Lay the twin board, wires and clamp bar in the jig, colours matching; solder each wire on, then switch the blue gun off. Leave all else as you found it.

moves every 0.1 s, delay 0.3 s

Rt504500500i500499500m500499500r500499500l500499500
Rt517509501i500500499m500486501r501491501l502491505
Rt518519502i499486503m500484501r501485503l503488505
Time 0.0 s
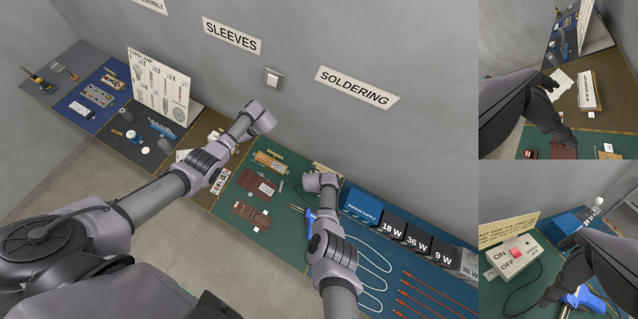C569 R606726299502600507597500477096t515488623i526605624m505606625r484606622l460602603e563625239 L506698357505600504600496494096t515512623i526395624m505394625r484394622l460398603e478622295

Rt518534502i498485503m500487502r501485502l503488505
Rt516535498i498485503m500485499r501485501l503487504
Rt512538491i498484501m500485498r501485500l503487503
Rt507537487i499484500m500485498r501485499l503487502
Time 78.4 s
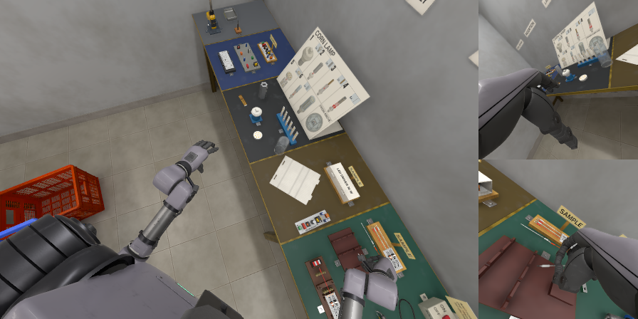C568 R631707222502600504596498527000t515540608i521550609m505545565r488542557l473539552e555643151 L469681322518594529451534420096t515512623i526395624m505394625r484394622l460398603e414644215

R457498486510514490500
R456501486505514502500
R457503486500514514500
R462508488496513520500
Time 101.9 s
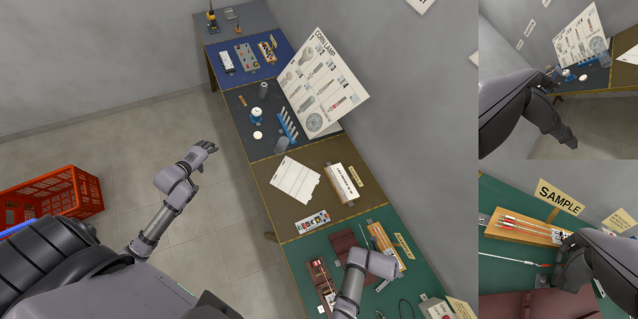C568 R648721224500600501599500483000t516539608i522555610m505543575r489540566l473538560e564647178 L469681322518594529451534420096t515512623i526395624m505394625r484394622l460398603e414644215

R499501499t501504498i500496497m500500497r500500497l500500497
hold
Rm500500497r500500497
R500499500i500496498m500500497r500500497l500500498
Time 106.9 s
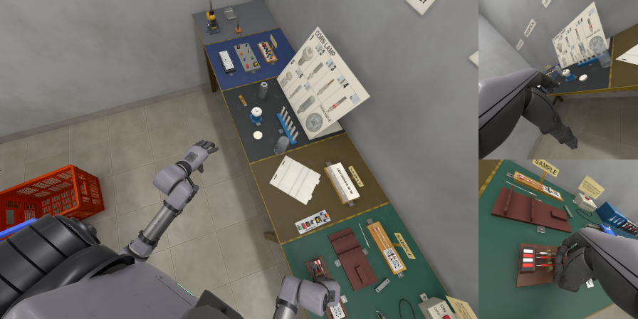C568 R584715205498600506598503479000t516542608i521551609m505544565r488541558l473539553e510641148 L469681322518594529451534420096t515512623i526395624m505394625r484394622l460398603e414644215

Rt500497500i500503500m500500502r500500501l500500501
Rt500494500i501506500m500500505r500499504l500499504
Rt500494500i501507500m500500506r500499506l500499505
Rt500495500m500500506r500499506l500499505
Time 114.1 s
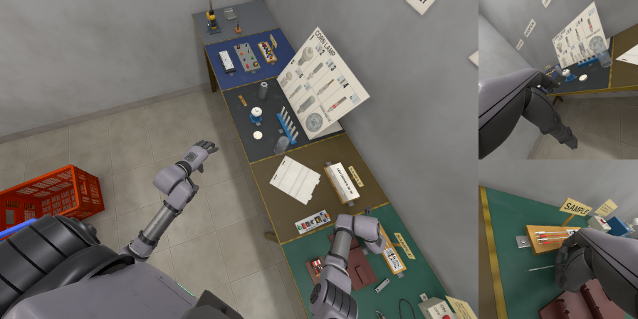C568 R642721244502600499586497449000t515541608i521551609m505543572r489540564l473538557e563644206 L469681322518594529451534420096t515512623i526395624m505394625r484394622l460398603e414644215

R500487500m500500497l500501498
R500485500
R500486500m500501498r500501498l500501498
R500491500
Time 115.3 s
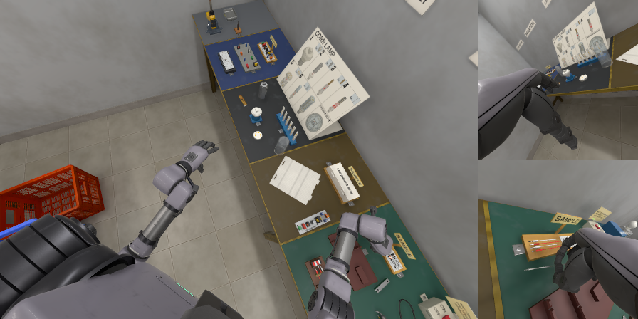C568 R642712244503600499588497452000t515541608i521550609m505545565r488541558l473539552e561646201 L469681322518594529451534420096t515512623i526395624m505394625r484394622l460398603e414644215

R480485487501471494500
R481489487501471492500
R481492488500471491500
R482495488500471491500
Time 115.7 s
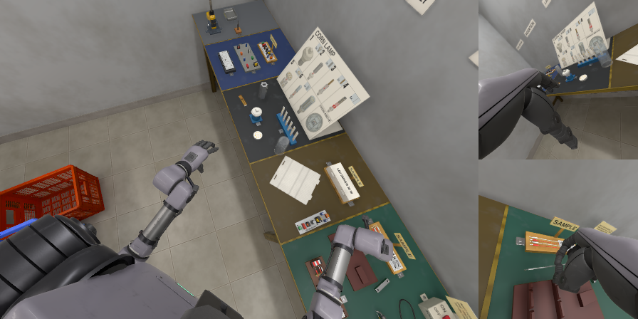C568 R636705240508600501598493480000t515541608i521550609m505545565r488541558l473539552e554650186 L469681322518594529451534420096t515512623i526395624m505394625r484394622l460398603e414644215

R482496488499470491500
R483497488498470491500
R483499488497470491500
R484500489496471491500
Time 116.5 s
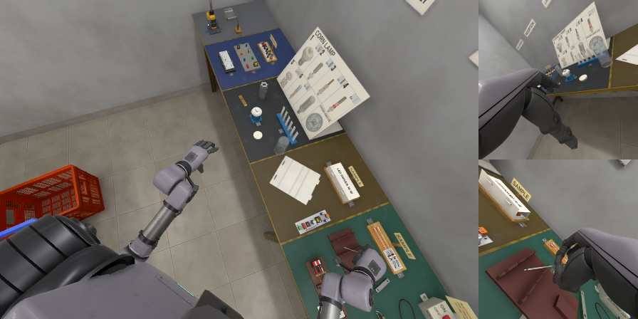C568 R622701230528595510575471560000t515541608i521550609m505545565r488541558l473539552e543645149 L469681322518594529451534420096t515512623i526395624m505394625r484394622l460398603e414644215

R487500491492474496500
R487500491491473497500
R487500491490473498500
R486500490489472500500
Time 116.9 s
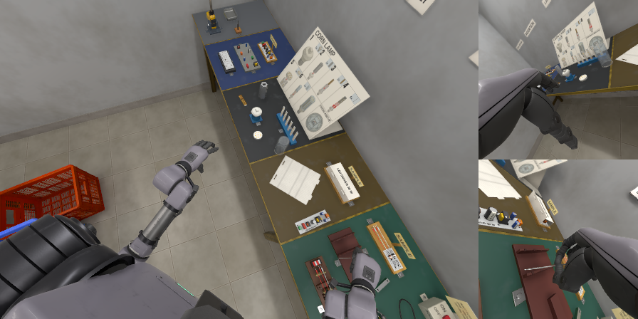C568 R615701226532594513542474587000t515541608i521550609m505545565r488541558l473539552e545638138 L469681322518594529451534420096t515512623i526395624m505394625r484394622l460398603e414644215

R485500490488471501500
R485500490488471503500
R485500491488471504500
R485500490489471505500
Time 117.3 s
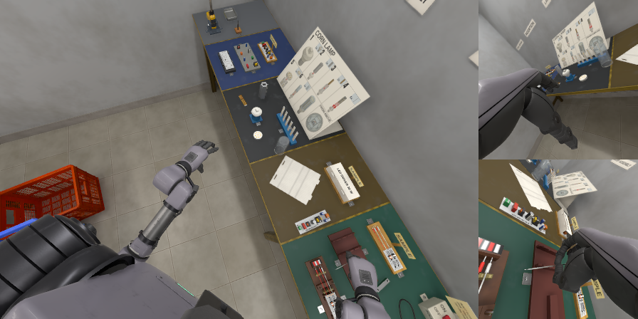C568 R610701222530595511505487599000t515541608i521550609m505545565r488541558l473539552e553631130 L469681322518594529451534420096t515512623i526395624m505394625r484394622l460398603e414644215

R485500490489471506500
R486502489489471507500
R485503490490471508500
R484504489491470509500
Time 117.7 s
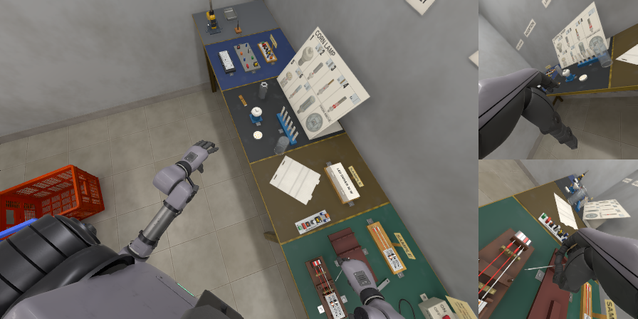C568 R603701218522597507465501594000t515541608i521550609m505545565r488541558l473539552e567623127 L469681322518594529451534420096t515512623i526395624m505394625r484394622l460398603e414644215

R484506488492471508500
R482510487492471508500
R481513487493472507500
R482515489495476506500
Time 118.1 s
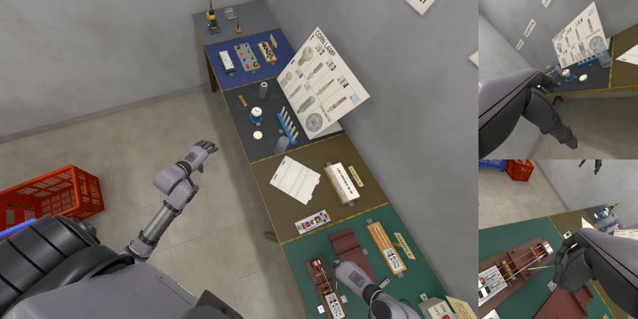C568 R596703213510599501429507570000t515541608i521550609m505545565r488541558l473539552e575622131 L469681322518594529451534420096t515512623i526395624m505394625r484394622l460398603e414644215

R486516490497481504500
R491516493498488502500
R496515496
R499509499499499500500
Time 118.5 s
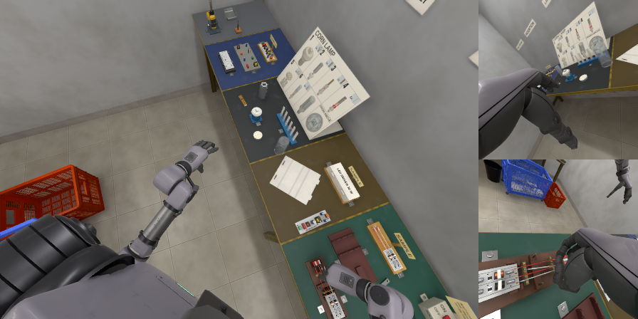C568 R588708208502600496408504539000t515541608i521550609m505545565r488541558l473539552e570631139 L469681322518594529451534420096t515512623i526395624m505394625r484394622l460398603e414644215

hold
R500500500
hold
hold
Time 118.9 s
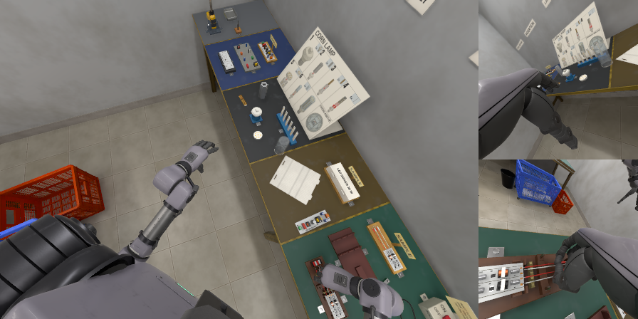C568 R586713207502600495405503532000t515541608i521550609m505545565r488541558l473539552e566636144 L469681322518594529451534420096t515512623i526395624m505394625r484394622l460398603e414644215

R500500499501500498500
R500501499502499495500
R500503499502499493500
R500504500502499493500
R499505499
R500505499
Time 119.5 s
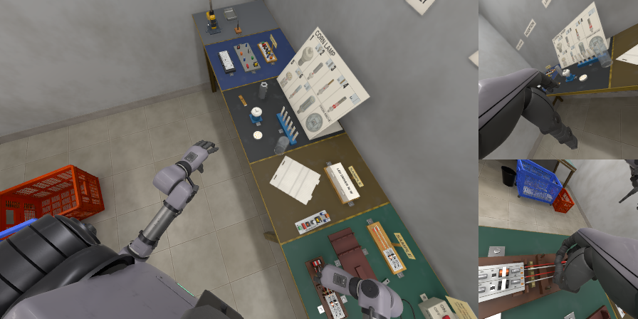C568 R587713207505600496405506532000t515541608i521550609m505545565r488541558l473539552e565636143 L469681322518594529451534420096t515512623i526395624m505394625r484394622l460398603e414644215

hold
R500501501
hold
R500500500
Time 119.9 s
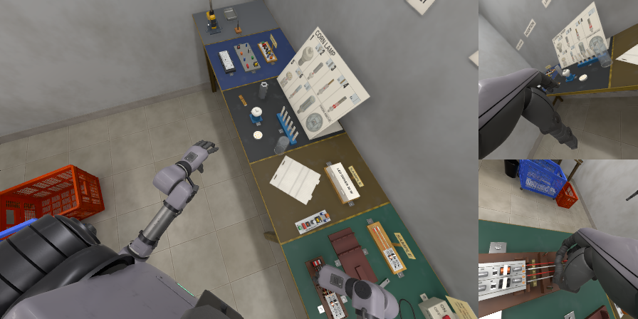C568 R587715206511599498406511531000t515541608i521550609m505545565r488541558l473539552e562637142 L469681322518594529451534420096t515512623i526395624m505394625r484394622l460398603e414644215

Rt501502499i500497499m500500499r500501500l500501500
Rt500501500i500499500m500500499
Rt500499500i500501500m500500501r500499500l500499500
Rm500500501r500499500l500499500
Rt500498500i500502500
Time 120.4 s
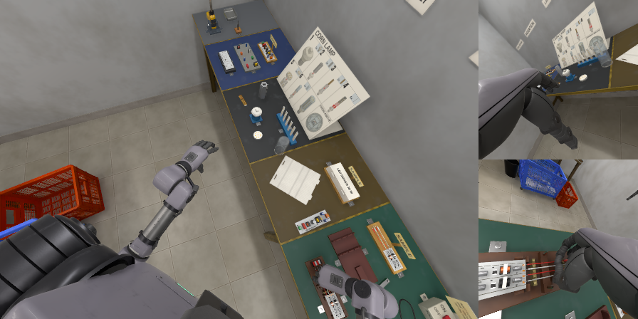C568 R587715206511599498406511531000t515541608i521550609m505545565r488542557l473539552e562637142 L469681322518594529451534420096t515512623i526395624m505394625r484394622l460398603e414644215

Ri500502500
Rt500497500i500504500m500500501r500500501l500500501
Rt500498500m500499504r500499504l500499503
Ri500503500m500500505r500499506l500499505
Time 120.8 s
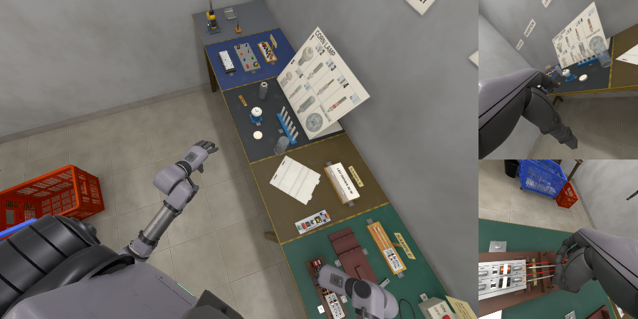C568 R587715206511599498406511531000t515540608i521551609m505545565r488541558l473539552e562637142 L469681322518594529451534420096t515512623i526395624m505394625r484394622l460398603e414644215

Rm500500506r500499506l500499505
Rm500500505r500500504l500500504
hold
R500498500r500500501
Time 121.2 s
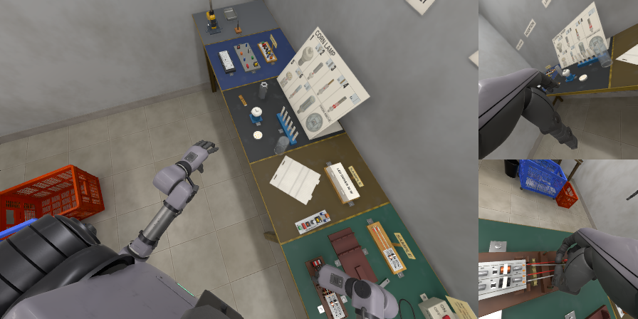C568 R587715206511599498406511531000t515537608i522555609m505544569r489540561l473538555e562637142 L469681322518594529451534420096t515512623i526395624m505394625r484394622l460398603e414644215

R500494500r500500501
R500488501
R501481502
R502476504
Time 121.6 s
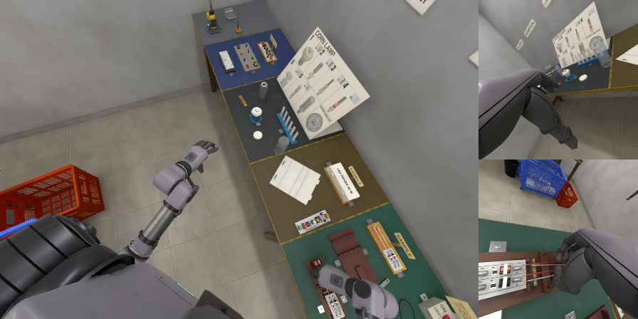C568 R587715206511599498406511531000t515537608i522556609m505544574r489540565l473538559e562637142 L469681322518594529451534420096t515512623i526395624m505394625r484394622l460398603e414644215

R502477504
R501481504
R500489502
hold
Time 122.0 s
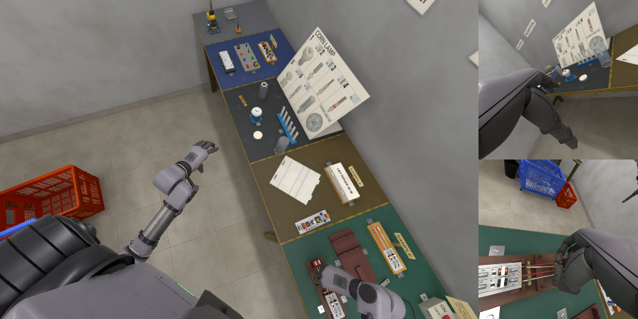C568 R587708207511599498406511531000t515537608i522556609m505544574r489540566l473538559e566633139 L469681322518594529451534420096t515512623i526395624m505394625r484394622l460398603e414644215

hold
hold
hold
hold
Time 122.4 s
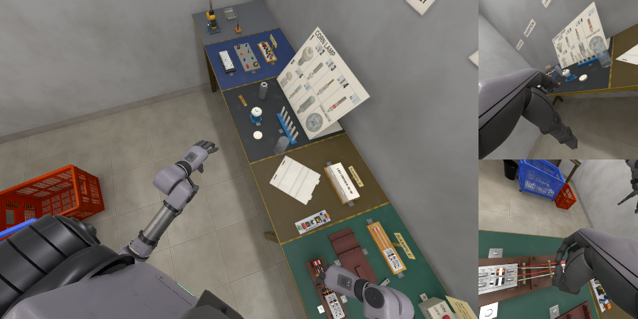C568 R587703208511599498406511531000t515537608i522556609m505544574r489540566l473538559e569630137 L469681322518594529451534420096t515512623i526395624m505394625r484394622l460398603e414644215

hold
R501505497501502501500
R502510493501504502500
R503515488500505504500
R503518485500506505500
R502518488501505504500
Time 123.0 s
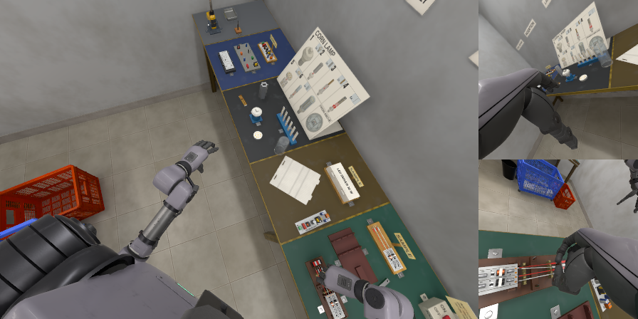C568 R587704208510599498406510533000t515537608i522556609m505544574r489540566l473538559e569630137 L469681322518594529451534420096t515512623i526395624m505394625r484394622l460398603e414644215

R501515491501504503500
R500512497
R501511499
R501508500
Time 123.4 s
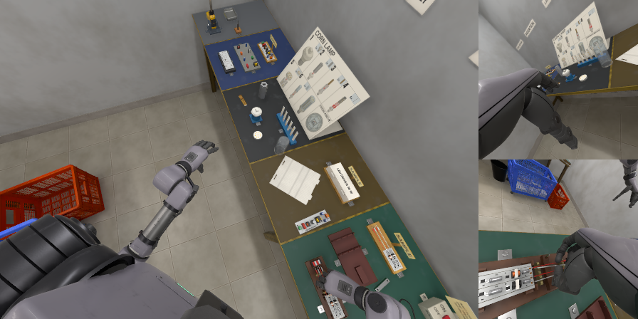C568 R588711202504600498408504540000t515537608i522556609m505544574r489540566l473538559e570629136 L469681322518594529451534420096t515512623i526395624m505394625r484394622l460398603e414644215

R502503500
R502501500
R502501500
R502501500
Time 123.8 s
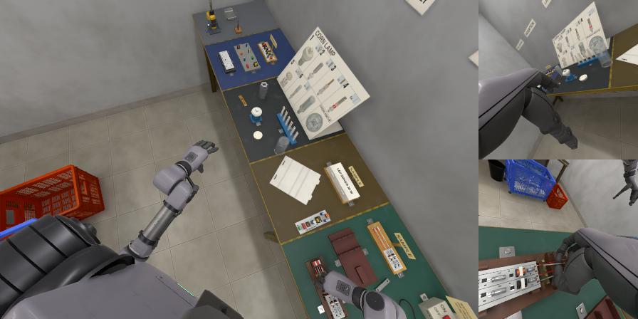C568 R588715202503600499409503541000t515537608i522556609m505544574r489540566l473538559e569631137 L469681322518594529451534420096t515512623i526395624m505394625r484394622l460398603e414644215

R503500501
R502500501
hold
hold
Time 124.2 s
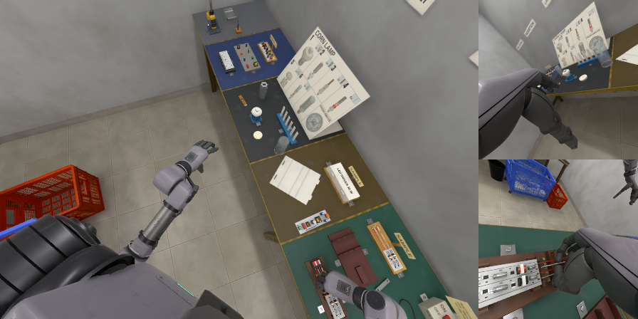C568 R589715202503600499409503541000t515537608i522556609m505544574r489540566l473538559e569631138 L469681322518594529451534420096t515512623i526395624m505394625r484394622l460398603e414644215

hold
hold
R499499499
R498497498
R500495498
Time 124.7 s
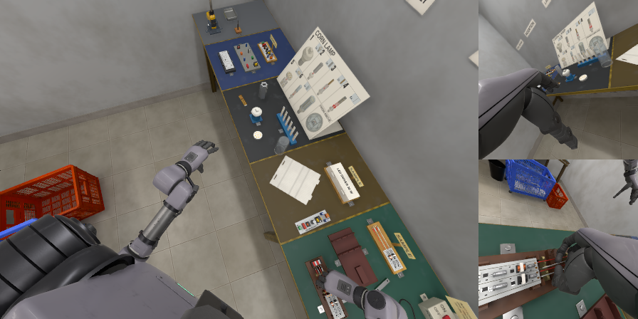C568 R590715202503600499409503541000t515537608i522556609m505544574r489540566l473538559e569631138 L469681322518594529451534420096t515512623i526395624m505394625r484394622l460398603e414644215

R502495499
R504497499
R505499500
R504501500
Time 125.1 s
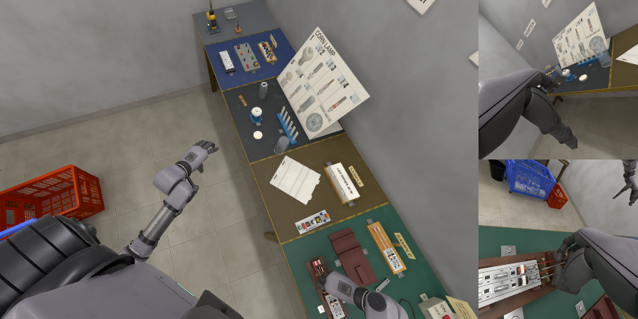C568 R590714202503600499409504541000t515537608i522556609m505544574r489540566l473538559e569630137 L469681322518594529451534420096t515512623i526395624m505394625r484394622l460398603e414644215

R502503500
R500503499
R500503499
R501503499
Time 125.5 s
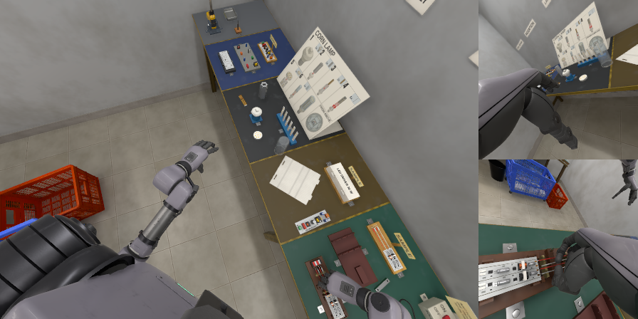C568 R591714201503600499409503541000t515537608i522556609m505544574r489540566l473538559e571629137 L469681322518594529451534420096t515512623i526395624m505394625r484394622l460398603e414644215

R501503499
R500502499t500500501
Ri500501502
hold
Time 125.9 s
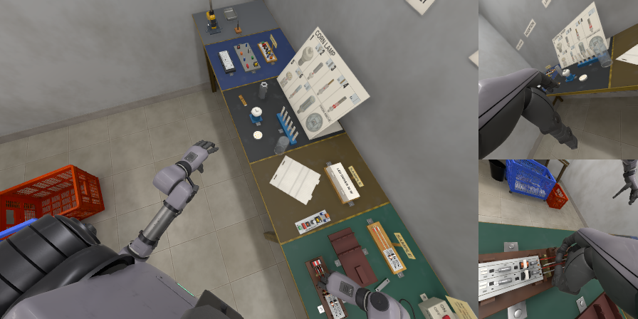C568 R591715201503600499409503541000t515537608i522556608m505544574r489540566l473538559e570630138 L469681322518594529451534420096t515512623i526395624m505394625r484394622l460398603e414644215

hold
hold
R499501499i500502503
R498501498
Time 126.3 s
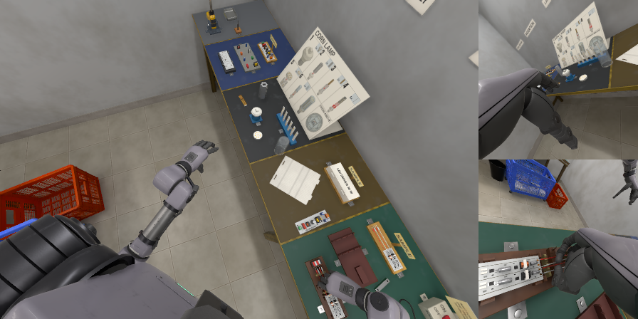C568 R591715201503600499409503541000t515537609i522555608m505544574r489540566l473538559e570630138 L469681322518594529451534420096t515512623i526395624m505394625r484394622l460398603e414644215

Ri500503503
R497502498
Ri500504503
hold
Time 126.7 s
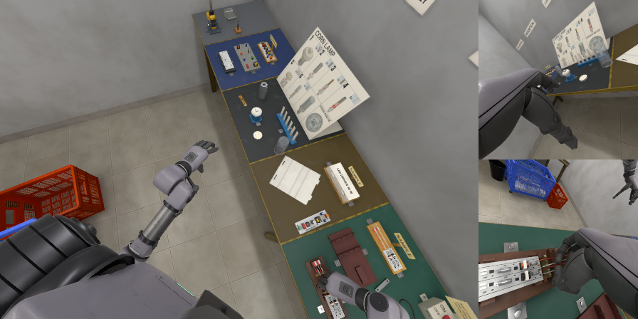C568 R591715201503600499409503541000t515537609i522554609m505544574r489540566l473538559e570630137 L469681322518594529451534420096t515512623i526395624m505394625r484394622l460398603e414644215

Ri500505503
hold
hold
Ri500505503
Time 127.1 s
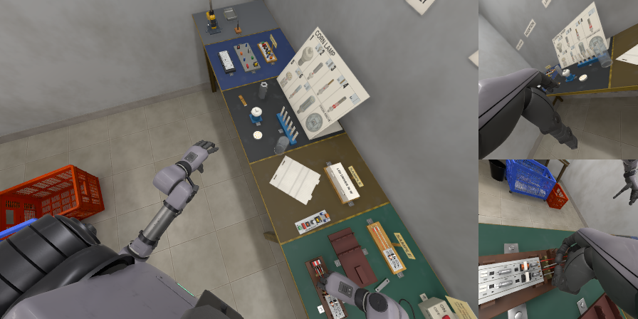C568 R590715201503600499409503541000t515537609i522555609m505544574r489540566l473538559e570630137 L469681322518594529451534420096t515512623i526395624m505394625r484394622l460398603e414644215

hold
hold
Ri500505503
hold
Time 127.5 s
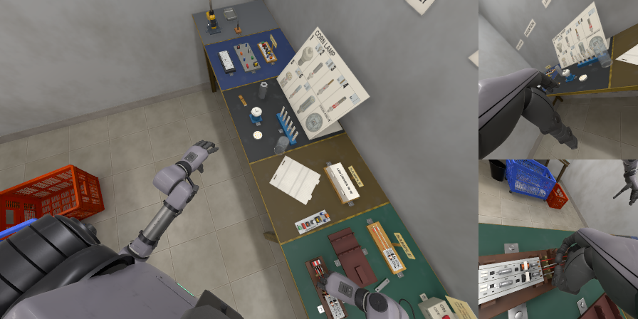C568 R590715201503600499409503541000t515537609i522556609m505544574r489540566l473538559e570630137 L469681322518594529451534420096t515512623i526395624m505394625r484394622l460398603e414644215

hold
R499500500
R498499500
R498500501i500504503
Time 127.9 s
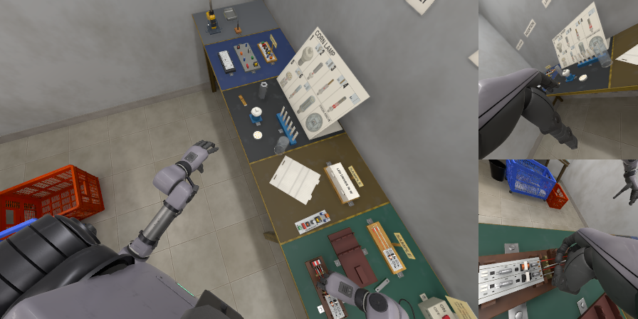C568 R590715201503600499409503541000t515537609i522556609m505544574r489540566l473538559e570630137 L469681322518594529451534420096t515512623i526395624m505394625r484394622l460398603e414644215

R498500502i500498499
R499501503i500496498
R498501502
R498501501
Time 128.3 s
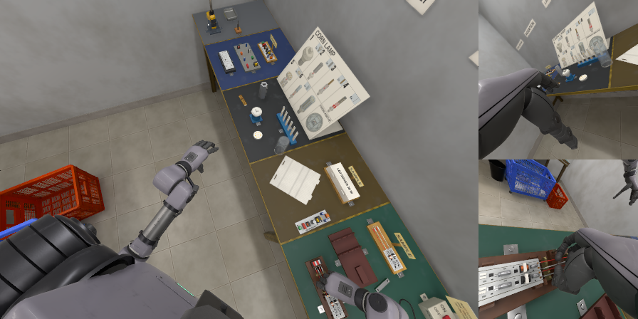C568 R590715201503600499409503541000t515537609i522561612m505544574r489540566l473538559e570630137 L469681322518594529451534420096t515512623i526395624m505394625r484394622l460398603e414644215

R497501500i500499499
R496501499
R496500499
R498500499
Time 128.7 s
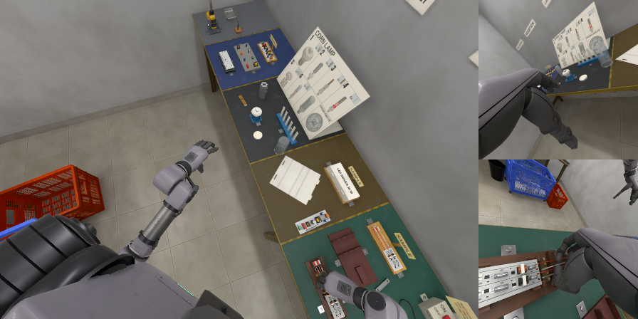C568 R589715202503600499409503541000t515537609i522557610m505544574r489540566l473538559e569631137 L469681322518594529451534420096t515512623i526395624m505394625r484394622l460398603e414644215

hold
hold
R499500500
R498500499
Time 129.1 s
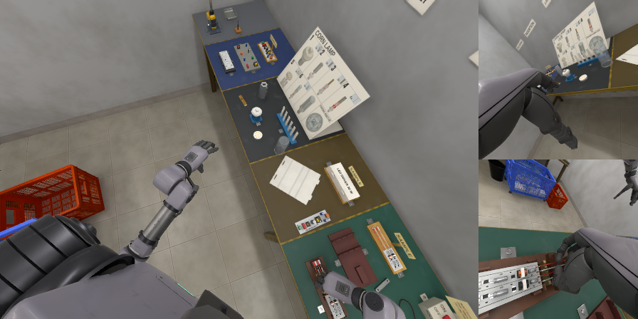C568 R588715201503600499409504541000t515537609i522556610m505544574r489540566l473538559e568631137 L469681322518594529451534420096t515512623i526395624m505394625r484394622l460398603e414644215

R498500499
R498500499
hold
hold
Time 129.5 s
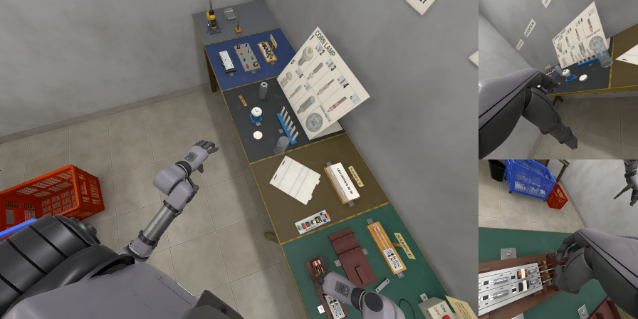C568 R588715201503600499409503541000t515537609i522556610m505544574r489540566l473538559e568630137 L469681322518594529451534420096t515512623i526395624m505394625r484394622l460398603e414644215

hold
R501496500
R501491501
R502488501
R502486501
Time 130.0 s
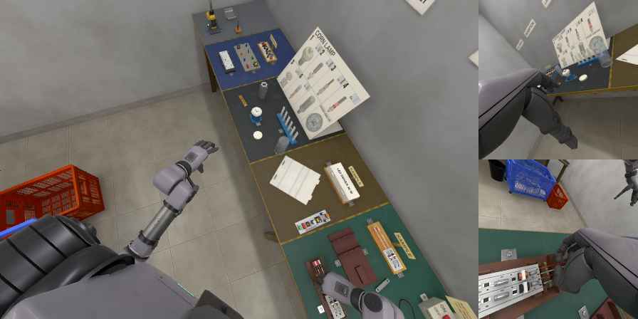C568 R587715201503600499409503541000t515537609i522556610m505544574r489540566l473538559e568630136 L469681322518594529451534420096t515512623i526395624m505394625r484394622l460398603e414644215

R503483501
R506479501
R506482502
R505486501
